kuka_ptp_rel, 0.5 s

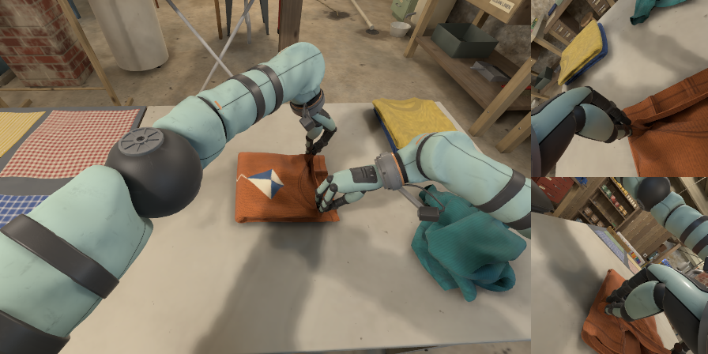R joints 47 66 -32 112 133 -62 -36, 468 -136 42, 2 39 -92, 5 92 39, 0, tips 14 30 105, 20 41 105, 5 40 107. L joints 108 1 -72 22 122 -79 -8, 619 -139 43, -7 21 -97, -30 93 22, 0, tips 12 -33 105, 18 -44 106, 4 -44 105. Torso joints 141. Base. Head -3 35. Camera 219 -7 442, 63 -4 -78, -5 -100 1

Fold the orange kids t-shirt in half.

R: PTP_REL {A1 0.69, A2 0.45, A3 -1.40, A4 -0.19, A5 -1.72, A6 -0.81, A7 1.12}
R: GRIP(0.2)
L: PTP_REL {A1 -2.28, A2 3.47, A3 -0.75, A4 7.85, A5 -2.27, A6 4.81, A7 1.50}
